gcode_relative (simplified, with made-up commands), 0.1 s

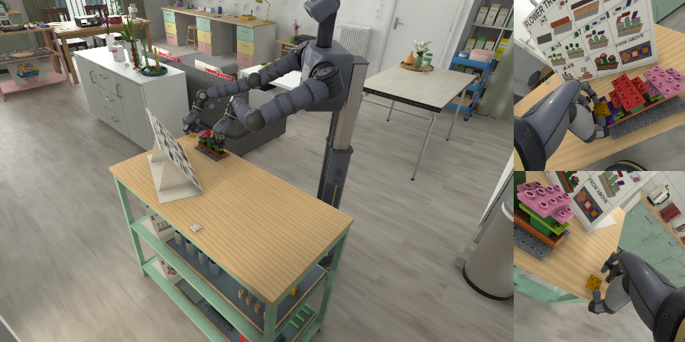R 694 -203 18, 0 0 -100, 73 69 0, 25, tips 16 19 106, 16 75 108, 6 44 75, -10 40 66, -21 39 60. L 531 23 92, 5 -7 -100, -73 -69 1, 16, tips 17 -25 107, 18 -67 108, 7 -45 62, -10 -43 56, -22 -42 51. Base. Camera 449 1439 893, -7 -82 -57, -100 6 3

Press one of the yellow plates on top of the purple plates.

T1 G91 G1 X0.0 Y0.0 Z0.0 A0.0 B0.0 C0.0 S24.7
T2 G91 G1 X-0.2 Y0.3 Z0.4 A0.0 B0.0 C0.0 S0.5
T2 M100 (thumb) -0.4 5.5 2.0
T2 M100 (index) -1.3 -6.0 2.5
